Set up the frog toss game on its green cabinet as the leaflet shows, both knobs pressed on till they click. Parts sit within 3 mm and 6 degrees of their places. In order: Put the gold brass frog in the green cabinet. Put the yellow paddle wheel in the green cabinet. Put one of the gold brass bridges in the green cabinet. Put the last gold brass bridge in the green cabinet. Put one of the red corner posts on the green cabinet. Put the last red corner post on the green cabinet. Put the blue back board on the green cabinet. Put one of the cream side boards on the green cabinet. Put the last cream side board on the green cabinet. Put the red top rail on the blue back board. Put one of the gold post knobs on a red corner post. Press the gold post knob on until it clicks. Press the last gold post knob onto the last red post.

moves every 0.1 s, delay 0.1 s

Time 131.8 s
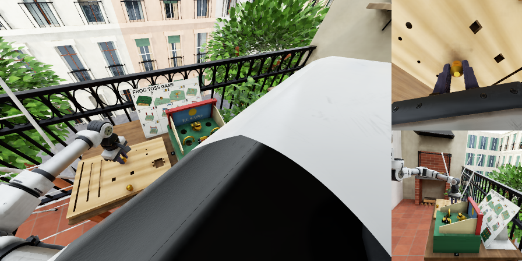C546 R409644340498600500486500401023e400576250

R499444500
R500443500
R504443502
R509444505
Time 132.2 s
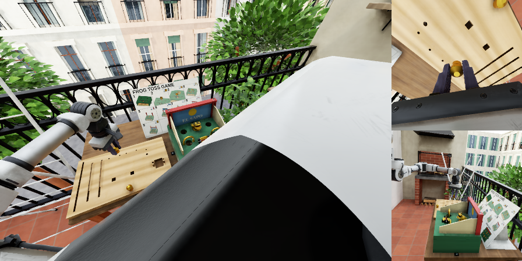C546 R410621340498600500486500401023e400564249

R518449511
R527456517
R538467523
R544478527
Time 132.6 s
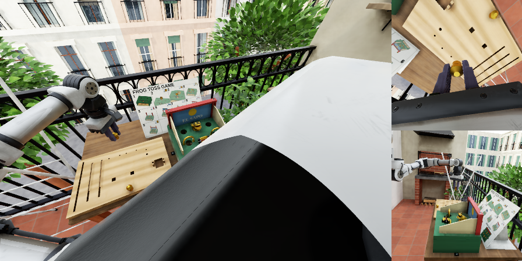C546 R420603346498600500486500401023e403554258

R548488529
R549493530
R549496530
R549496530
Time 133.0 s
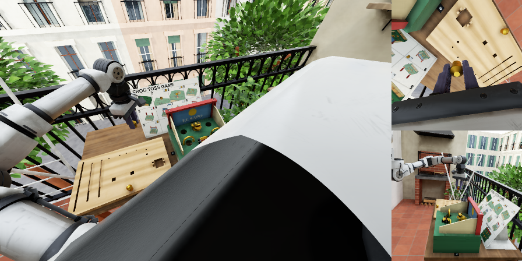C546 R440599358498600500486500401023e408551274

R549496530
R550496531
R550496530
R550495530
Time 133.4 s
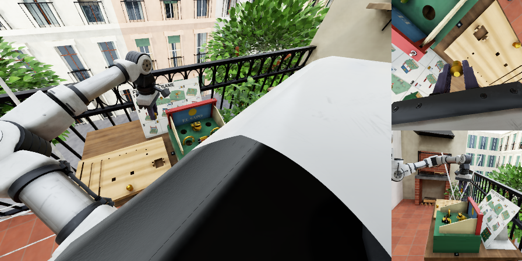C546 R460597371498600500486500401023e417549291

R549495530
R549496530
R549496530
R549496530
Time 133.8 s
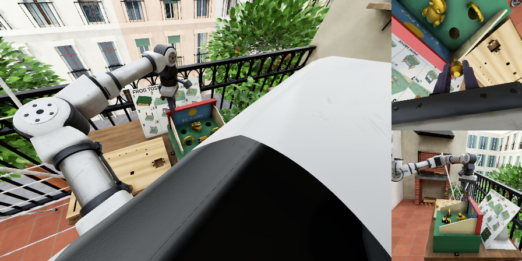C546 R479595383498600500486500401023e431548307

R550496530
R550496530500501500500
R549496530
R549496531
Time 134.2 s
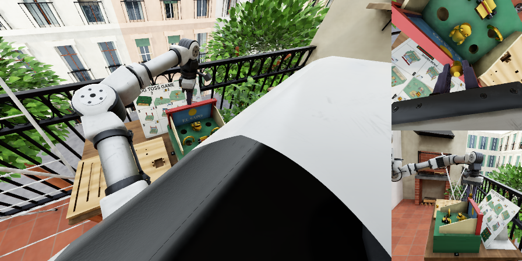C546 R499593395498600500486499401023e449548321

R549497530
R549497530
R546498528
R540501525
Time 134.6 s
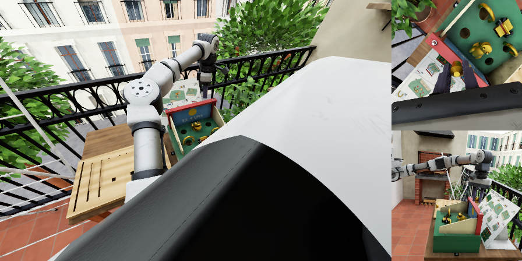C546 R519592407499600500486499401023e474550330

R528508518
R515514510
R505511504
R501505502500500500500
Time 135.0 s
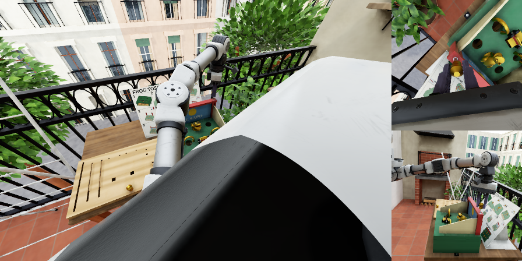C546 R527595412499600500486500401023e486553333

hold
hold
hold
hold
R499503500
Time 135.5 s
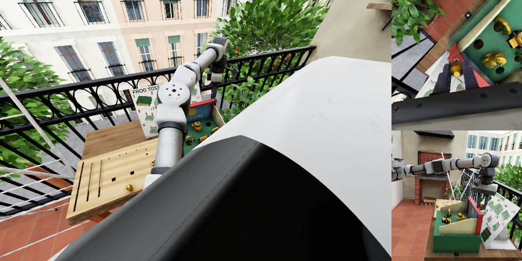C546 R527596412499600500485500401023e486554333

R499507501500499499500
R499510501
R500510500
R501511499
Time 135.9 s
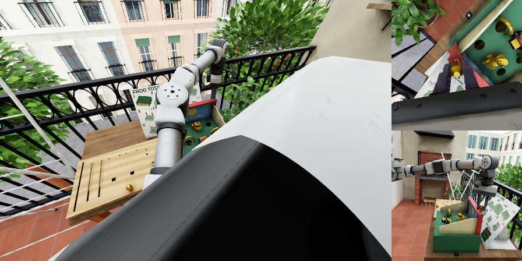C546 R527598412500600501486501401023e485555333

R500515500
R500516500
hold
hold
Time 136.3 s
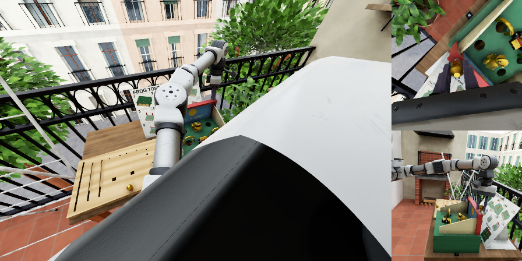C546 R527598412500600501487501401023e484555334

hold
hold
hold
hold
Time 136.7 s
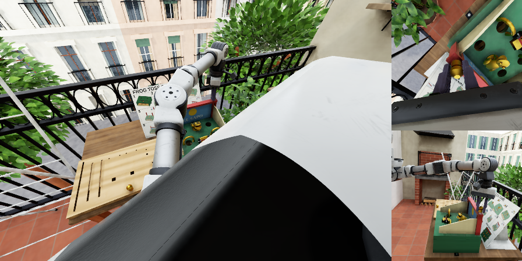C546 R527600412499600501486501401023e484556334

R501503501
R501500501
R501499501
R501499500
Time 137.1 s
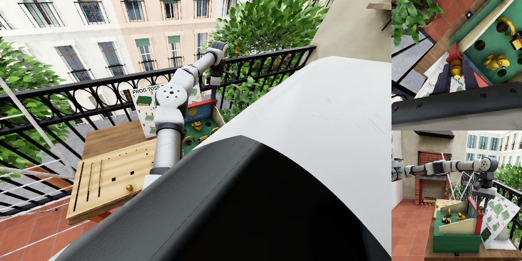C546 R527600412499600500486500401023e484556333

hold
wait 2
R502499500
R503499500
R504500500
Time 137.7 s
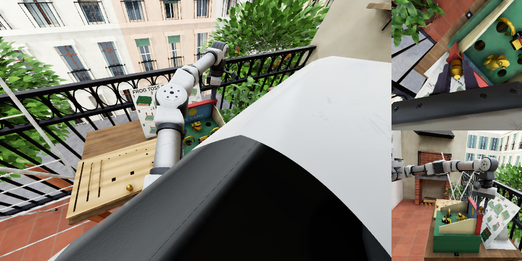C546 R527600412499600500486500401023e485556333

R504500500
hold
hold
hold
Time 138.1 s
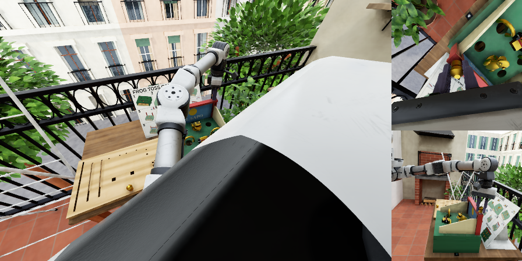C546 R528600412499600500487500401023e485556333

R500500500
R497500500500500500510
R497500500500500500509
hold
hold
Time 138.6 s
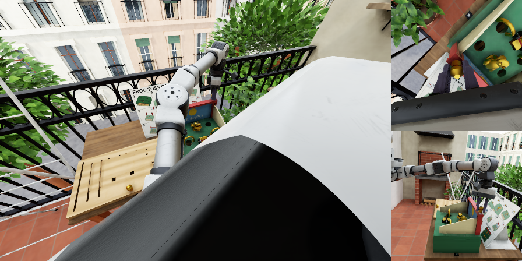C546 R527600412499600500486500401033e485556333

hold
hold
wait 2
R501500500501500499500
R501500500501499499468
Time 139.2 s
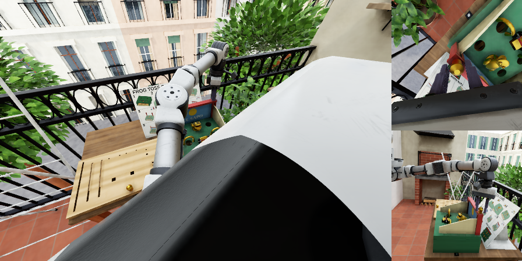C546 R527600412499600500486500401032e484556333

hold
R500500499
hold
hold
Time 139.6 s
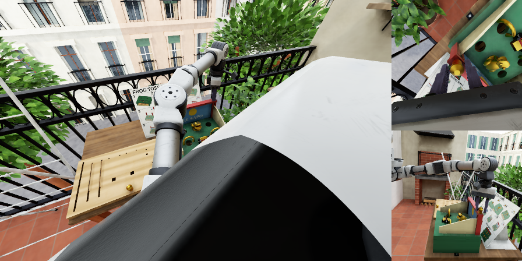C546 R527600412500600501487501401024e483555333

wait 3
R500504500
R500508500
R500511500
R500514500
